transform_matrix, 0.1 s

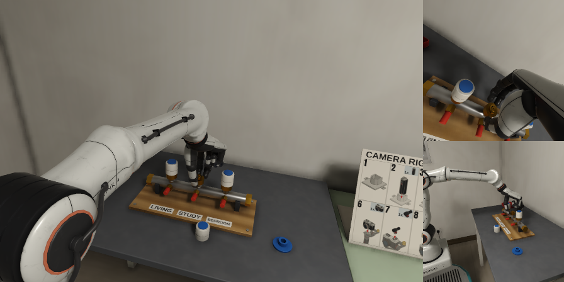R 676 -164 101, 0 -2 -100, 95 -33 1, 38, tips 20 36 176, 34 95 178, 8 96 177, -14 58 84, -31 58 76. Base. Camera -55 -201 595, 90 0 -44, 4 -100 8
matrix: 0.326 0.945 0.002 0.676 0.945 -0.326 -0.022 -0.164 -0.020 0.009 -1.000 0.101; gripper: 0.038; thumb: 0.020 0.036 0.176; index: 0.034 0.095 0.178; middle: 0.008 0.096 0.177; ring: -0.014 0.058 0.084; little: -0.031 0.058 0.076
base: 0.000 0.000 0.000

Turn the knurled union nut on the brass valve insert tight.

matrix: 0.099 0.995 0.010 0.676 0.995 -0.099 -0.014 -0.165 -0.012 0.012 -1.000 0.101; gripper: 0.037; thumb: 0.021 0.037 0.177; middle: 0.008 0.095 0.177; ring: -0.014 0.058 0.091; little: -0.031 0.057 0.081
